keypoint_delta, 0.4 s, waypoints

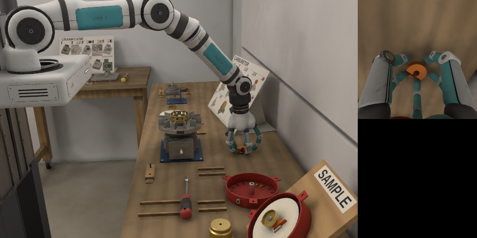R 222 587 1291, 8 100 5, 73 -3 -68, 61, tips 0 -39 147, 36 -11 146, 23 31 146, -23 31 146, -35 -11 146. Base. Camera 1446, -1 34 94, 100 4 0

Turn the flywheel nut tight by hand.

R501495501496501501503501495t500498500i502500500m500501500r500501500l497499500 B500500500
